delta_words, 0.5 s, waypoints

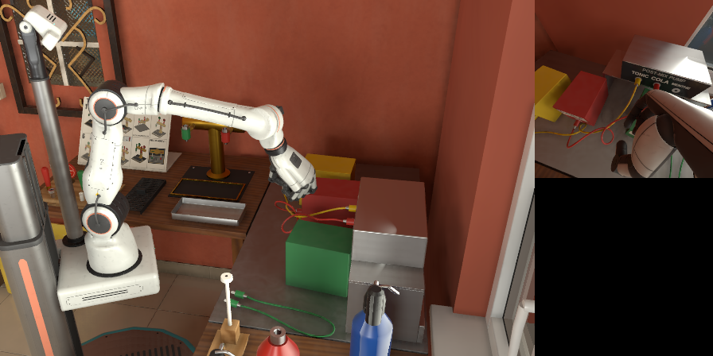R 46 818 1440, -24 86 45, 89 38 -25, 16, tips 24 40 155, 24 94 156, 9 62 105, -14 57 94, -31 56 84. Base. Camera 1072, -1 48 88, 100 2 0

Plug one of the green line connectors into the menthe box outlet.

R left 10 down 19 near 140 ccw 31 tipright 10 open 1t499499500i500500500m500500500r500500500l500500500 B500500500
